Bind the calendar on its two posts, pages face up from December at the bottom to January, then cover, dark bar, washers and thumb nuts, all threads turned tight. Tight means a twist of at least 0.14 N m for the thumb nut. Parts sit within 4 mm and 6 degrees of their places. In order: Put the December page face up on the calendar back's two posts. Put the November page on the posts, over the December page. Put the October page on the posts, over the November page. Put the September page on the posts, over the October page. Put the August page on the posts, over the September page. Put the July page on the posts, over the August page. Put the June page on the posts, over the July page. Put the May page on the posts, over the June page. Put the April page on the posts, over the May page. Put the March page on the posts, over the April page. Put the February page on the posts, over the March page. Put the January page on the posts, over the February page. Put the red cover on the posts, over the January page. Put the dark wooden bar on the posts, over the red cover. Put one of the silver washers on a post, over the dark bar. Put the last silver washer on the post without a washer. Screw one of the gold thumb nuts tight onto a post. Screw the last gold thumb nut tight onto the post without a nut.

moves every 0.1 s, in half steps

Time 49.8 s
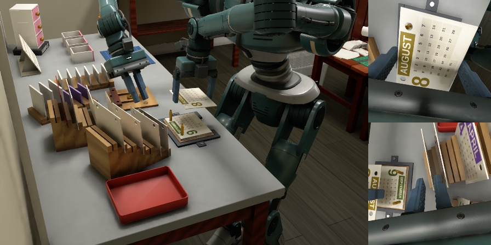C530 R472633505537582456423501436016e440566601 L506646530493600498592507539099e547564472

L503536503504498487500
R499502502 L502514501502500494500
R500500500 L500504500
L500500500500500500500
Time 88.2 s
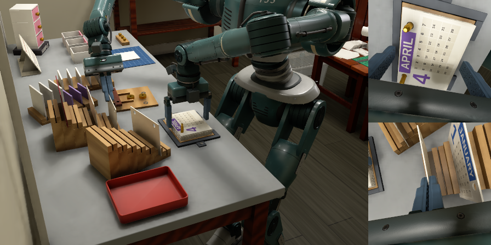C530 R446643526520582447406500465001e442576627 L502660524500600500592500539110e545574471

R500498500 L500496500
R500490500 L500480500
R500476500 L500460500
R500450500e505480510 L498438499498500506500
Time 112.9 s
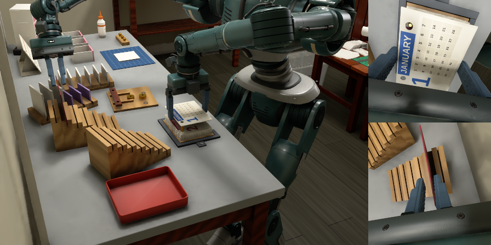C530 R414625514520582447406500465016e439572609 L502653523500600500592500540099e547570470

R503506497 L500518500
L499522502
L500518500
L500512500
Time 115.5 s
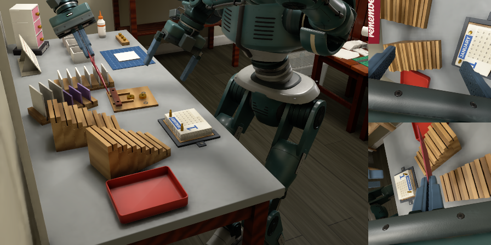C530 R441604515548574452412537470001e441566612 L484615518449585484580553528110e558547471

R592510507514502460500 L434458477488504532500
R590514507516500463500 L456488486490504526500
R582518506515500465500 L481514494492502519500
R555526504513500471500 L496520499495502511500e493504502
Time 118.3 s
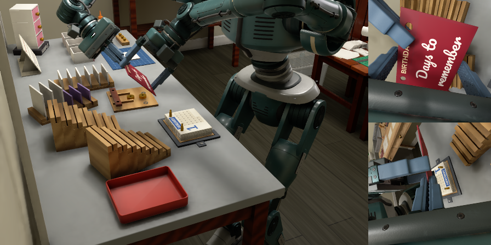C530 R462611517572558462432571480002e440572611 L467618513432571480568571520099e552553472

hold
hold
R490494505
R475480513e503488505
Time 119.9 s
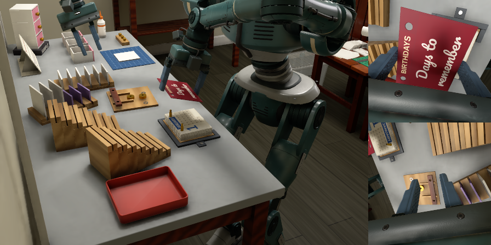C530 R432612542529595485410521463034e443563621 L498636526474596492590527535099e550557472

R441536555514482536500 L561560527511494464500
R444538554515482534500 L537568516511494466500
R456538541514484529500 L517558507508496473500
R475540521512488523500 L506534502505498485500
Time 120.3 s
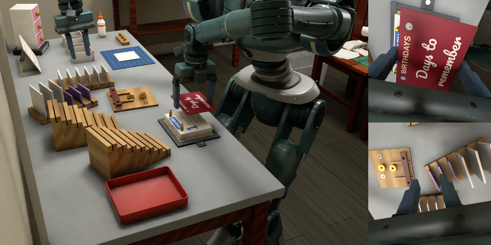C530 R421620553506600497412504453034e444565626 L506649530497600499592503540099e546566472

R492530506508492515500 L502512501
hold
R500502500 L500500500
R500500500
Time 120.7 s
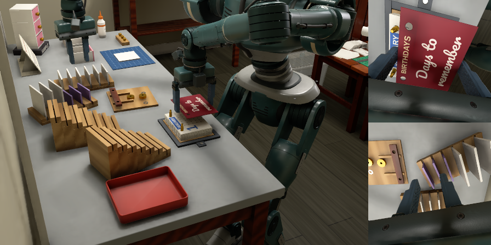C530 R420624554500600500413500450034e444566625 L507651530500600500592500540099e545568472

hold
L494502492
L485506481
L480510471
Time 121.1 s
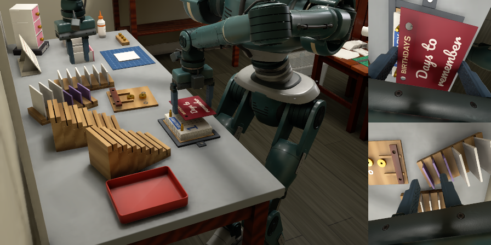C530 R420624554500600500413500450034e444566625 L505652528500600500592500540099e546568472

L478510470
L484510478
L493512489
L499516497
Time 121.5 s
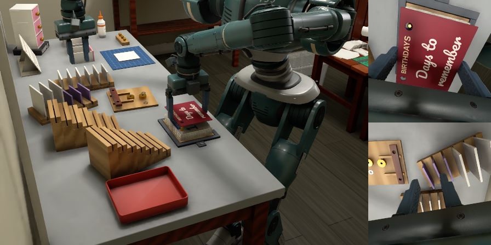C530 R420624554500600500413500450034e444566625 L502654524500600500592500540099e546570470

L500520500
L500520500
L500514500
L500508500
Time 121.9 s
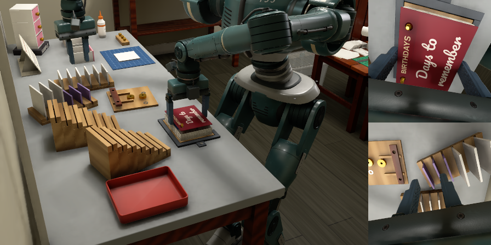C530 R420624554500600500413500450034e444566625 L502658524500600500592500540099e546572470

hold
hold
hold
L499500502500500500511
hold
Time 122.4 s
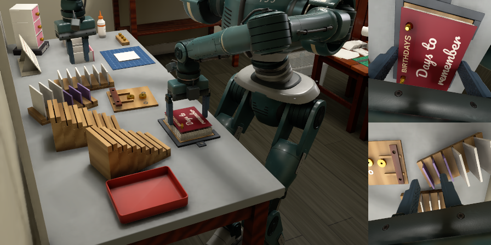C530 R420624554500600500413500450034e444566625 L502658524500600500592501540102e546573471

L500500500
hold
L501486498
L500464500
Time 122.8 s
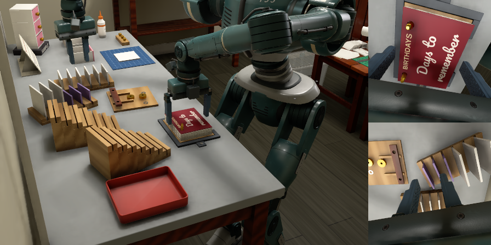C530 R420624554500600500413500450034e444566625 L502656524500600500592501540110e546572470

L502436492500494500500e516458496
L507414477500486500500
L513406458500478500500
L521412439500476500500
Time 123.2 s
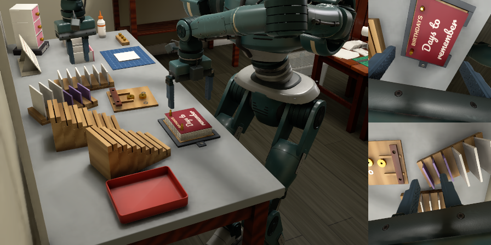C530 R420624554500600500413500450034e444566625 L504638518499600500587501550110e552562467

L526424422501474498500
L530434411499472497500
L531440407498472499500
L531440407500474500500
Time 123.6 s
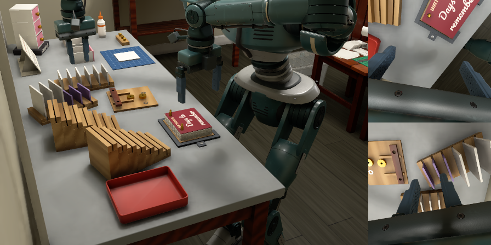C530 R420624554500600500413500450034e444566625 L510625499499600500575501566110e569556459

L531440407500474500500e582478479
L531438405499472497500
L531438405499472497500
L531440405500474500500
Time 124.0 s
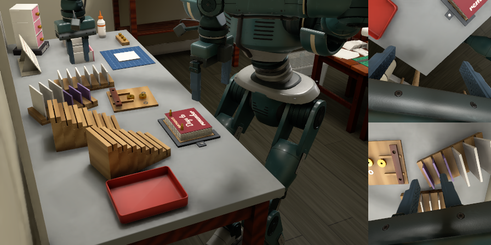C530 R420624554500600500413500450034e444566625 L516613482500600500563500578110e586552455

L529456413500476500500
L524486428498480499500
L514506454498486499500
L506508479
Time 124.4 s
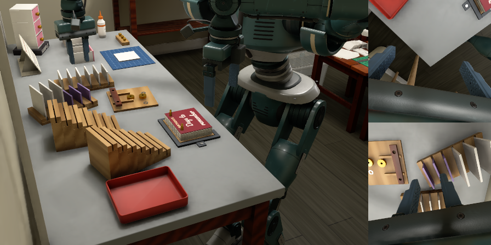C530 R420624554500600500413500450034e444566625 L521608467500600500550500586110e595554454

hold
hold
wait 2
B499501499
B498504495
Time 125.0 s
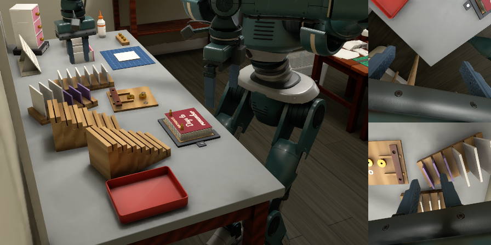C530 R420624554500600500413500450034e444566625 L522609467500600499550501586110e595554453

B497511488
B495519479
B493526471
B492531466
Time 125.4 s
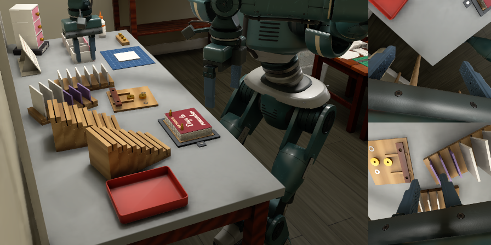C530 R425624558500600500411500455034e453566629 L522609466500600499555501583110e595554449

B491534463
B491534464
B492531466
B494526470
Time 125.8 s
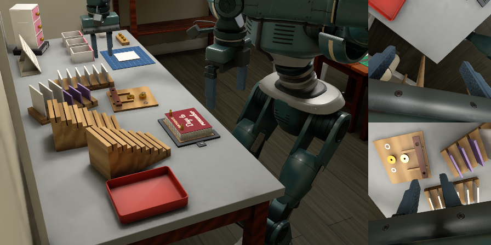C530 R437623566500600500407500464034e472566633 L524609464500600499563501577110e595554439

B495520477
B497512486
hold
hold
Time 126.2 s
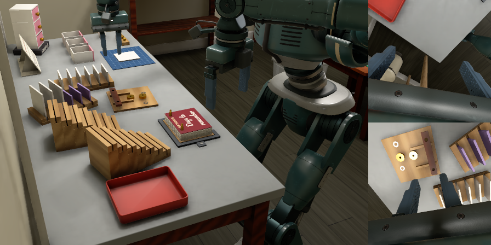C530 R442623569500600500405500469034e480566635 L524609463499600499567501574110e594554435

hold
hold
hold
hold
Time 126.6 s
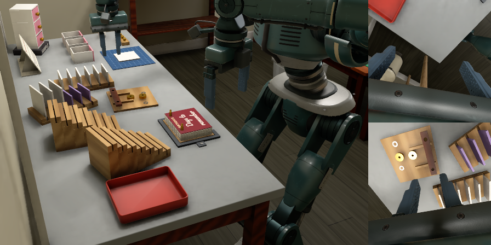C530 R442624569500600500405500469034e480566635 L524609463500600499567501574110e593554436

R500524500
R500552500
R499584502
R499602502
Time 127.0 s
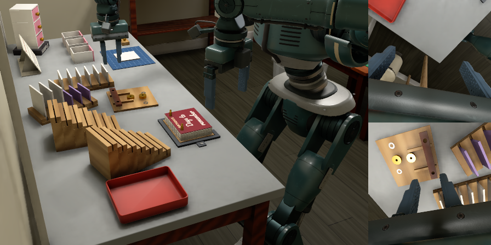C530 R442633569500600500405500469034e479569634 L524609463500600499567501574110e593554436

R501604503
R500590500
R500564500
R500538500
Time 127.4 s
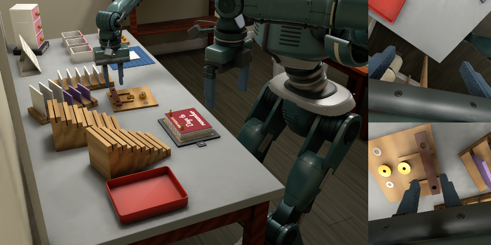C530 R442652569500600500405501469034e477575632 L524609463500600499567501574110e593554436

R499516502
hold
R500500500
hold
R501502498
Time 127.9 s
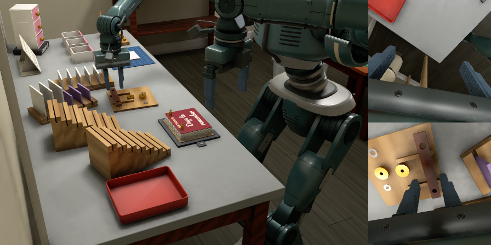C530 R442654569500600500405500469034e477575632 L524609463500600499567501574110e593554436

R500516494500498500500
R502530488
R503536490500498500500
R502532494
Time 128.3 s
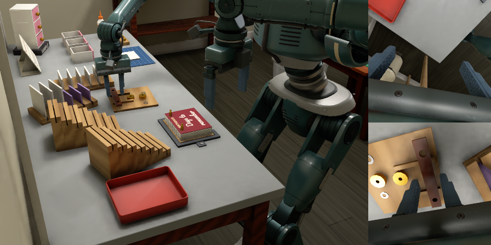C530 R442660568500600500405500467034e475577630 L524609463500600499567501574110e593554436

R501520498
R500508500
hold
hold
R500500500500500500475
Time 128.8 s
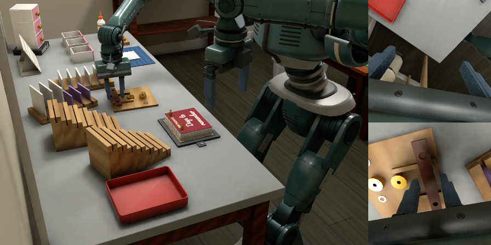C530 R442662567500600500405500467034e475578629 L524609463500600499567501574110e593554436

hold
hold
hold
hold
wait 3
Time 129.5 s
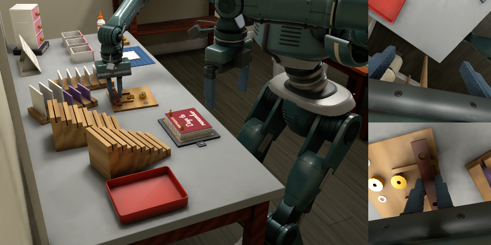C530 R442662567500600500405500467019e475578629 L524609463500600499567501574110e593554436

R500484500
R500462500
R500430500
R501408498500498500500
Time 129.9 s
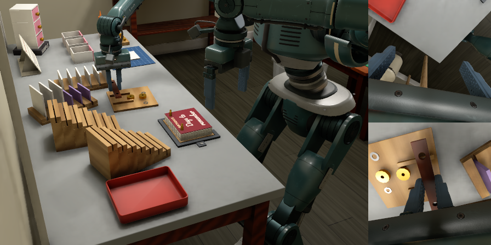C530 R442652567500600500406500467019e476576631 L524609463500600499567501574110e593554436

R507400490
R517408480500498500500
R535430461
R552454441500496500500
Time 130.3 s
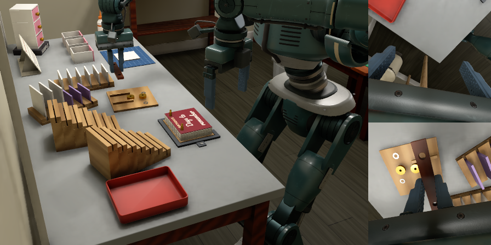C530 R446636563500600500406499466019e477571632 L524609463500600499567501574110e593554436

R565474424e485472454
R574484416
R578488411500498500500
R578490411
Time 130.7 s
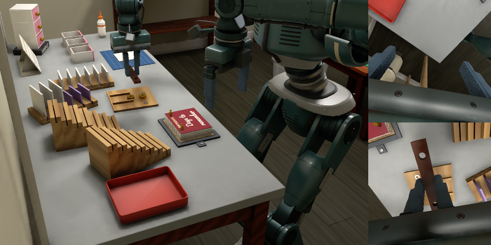C530 R463631545499600500407500464019e474565621 L524609463500600499567501574110e593554436

R578490411498496499500e487476419
R577490413e492474416
R578490411e497478409
R575494414500498500500e501482408
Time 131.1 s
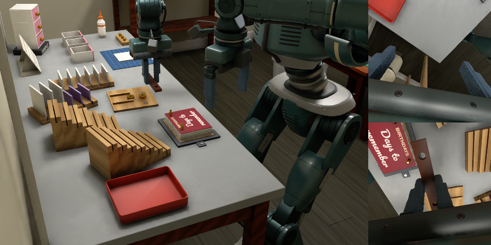C530 R479629527500600500407500462019e472560603 L524609463500600499567501574110e593554436

R565512426
R552534441498498499500
R535564461498496499500
R522584475
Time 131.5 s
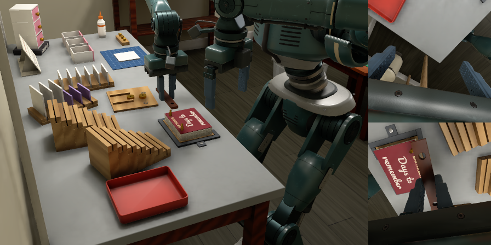C530 R489636516500600500408500461019e472562587 L524609463500600499567501574110e593554436

R512582487
R507564492
R501538496500498500500
R501516498
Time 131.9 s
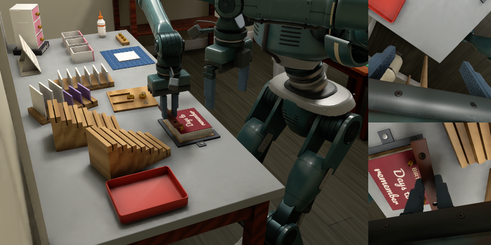C530 R491650514500600500409500460019e471569582 L524609463500600499567501574110e593554436

R500504500
hold
hold
R506498502
R511498504e503490497
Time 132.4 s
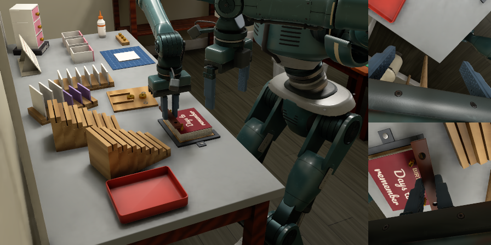C530 R491650514500600500409500459019e471569582 L524609463500600499567501574110e593554436

R510498503
hold
hold
hold
R505502510
